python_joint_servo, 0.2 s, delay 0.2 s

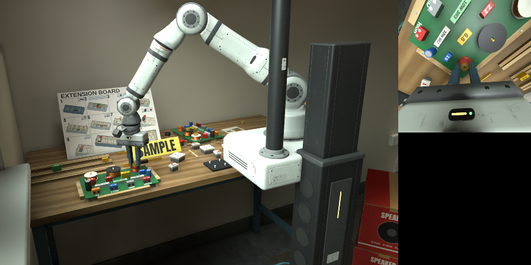R joints -63 49 97 0 35 -77, 315 500 48, 0 -1 -100, 64 77 -1, 20. Torso joints 572. Base. Camera -860 716 544, 88 -36 -31, -39 -92 -2
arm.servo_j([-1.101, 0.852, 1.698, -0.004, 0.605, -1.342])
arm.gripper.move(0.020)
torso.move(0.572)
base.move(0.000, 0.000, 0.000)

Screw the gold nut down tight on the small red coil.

arm.servo_j([-1.099, 0.852, 1.697, 0.003, 0.605, -0.440])
arm.gripper.move(0.000)
